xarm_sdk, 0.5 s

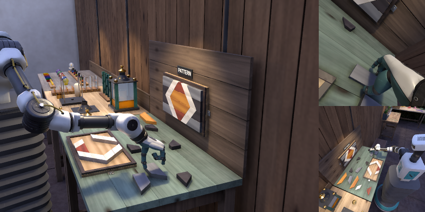R 415 -587 44, 3 0 -100, 97 -26 3, 42, tips 15 7 125, 15 86 126, 7 43 74, -10 40 66, -21 39 60. Base. Camera -307 -1537 622, 60 76 -27, 78 -62 -1
arm.set_servo_cartesian([415.3, -586.8, 43.5, 178.5, -0.1, 75.2])
arm.set_gripper_position(373)
arm.move_thumb(14.6, 7.4, 124.6)
arm.move_index(14.6, 86.0, 125.8)
arm.move_middle(6.6, 43.1, 74.3)
arm.move_ring(-9.7, 39.9, 65.9)
arm.move_little(-21.4, 38.9, 59.5)
base.move(0.0, 0.0, 0.0)

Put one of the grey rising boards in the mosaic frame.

arm.set_servo_cartesian([414.8, -585.4, 22.4, 178.5, -0.1, 75.1])
arm.set_gripper_position(300)
arm.move_thumb(14.7, 13.5, 124.6)
arm.move_index(14.7, 80.6, 125.8)
arm.move_middle(6.7, 43.1, 74.0)
arm.move_ring(-9.7, 39.9, 66.1)
arm.move_little(-21.2, 39.2, 59.5)
base.move(-0.1, 0.0, 0.0)
